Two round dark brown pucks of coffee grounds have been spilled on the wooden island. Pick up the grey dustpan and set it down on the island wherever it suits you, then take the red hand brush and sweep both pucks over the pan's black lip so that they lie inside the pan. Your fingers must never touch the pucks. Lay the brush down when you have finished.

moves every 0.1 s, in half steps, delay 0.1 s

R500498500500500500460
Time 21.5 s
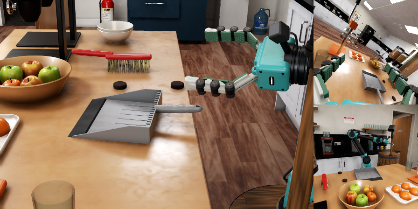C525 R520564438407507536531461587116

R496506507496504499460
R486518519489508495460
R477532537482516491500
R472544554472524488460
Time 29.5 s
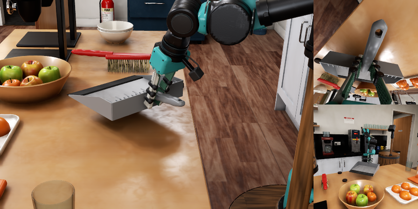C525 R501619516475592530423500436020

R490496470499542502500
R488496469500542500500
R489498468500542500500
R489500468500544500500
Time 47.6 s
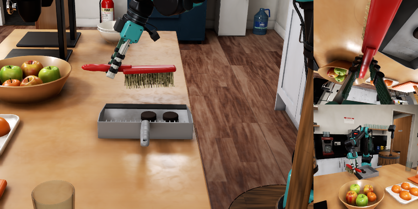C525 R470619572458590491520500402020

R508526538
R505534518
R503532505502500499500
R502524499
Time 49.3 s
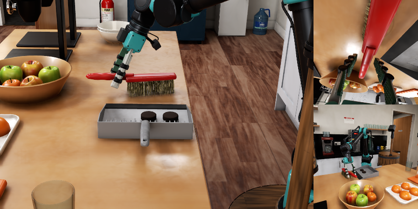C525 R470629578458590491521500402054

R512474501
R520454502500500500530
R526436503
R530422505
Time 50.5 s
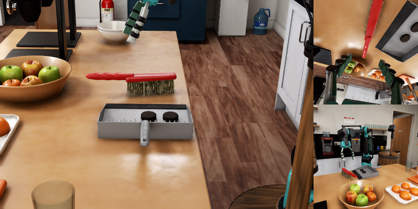C525 R482594580458590491521500402084

hold
hold
hold
hold
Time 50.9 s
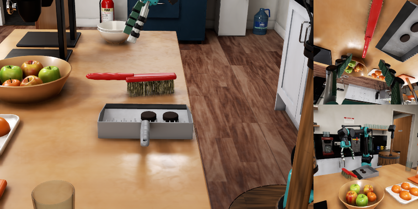C525 R482594580458590491521500402084

hold
hold
hold
hold
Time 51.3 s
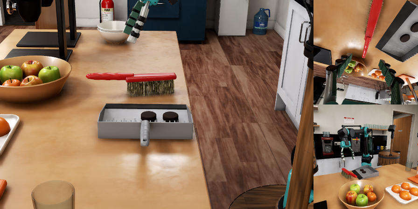C525 R482594580458590491521500402084

done
